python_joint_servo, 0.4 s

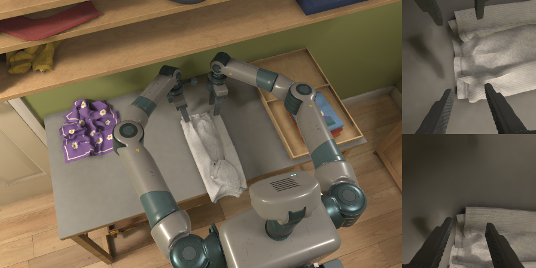R joints 82 15 -83 61 -89 90 -43, 721 -65 854, -13 13 -98, -99 2 13, 57. L joints 91 15 -102 61 108 -79 -48, 726 71 857, -12 -16 -98, -99 2 12, 54. Torso joints 655. Base. Camera -108 260 2191, 47 -15 -87, -31 -95 -1
right.servo_j([1.433, 0.256, -1.456, 1.063, -1.550, 1.567, -0.748])
right.gripper.move(0.057)
left.servo_j([1.585, 0.267, -1.783, 1.059, 1.882, -1.372, -0.838])
left.gripper.move(0.054)
torso.move(0.655)
base.move(0.000, 0.000, 0.000)

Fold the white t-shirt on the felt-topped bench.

right.servo_j([1.413, 0.256, -1.469, 1.073, -1.578, 1.534, -0.742])
left.servo_j([1.559, 0.269, -1.788, 1.064, 1.860, -1.344, -0.837])
left.gripper.move(0.057)
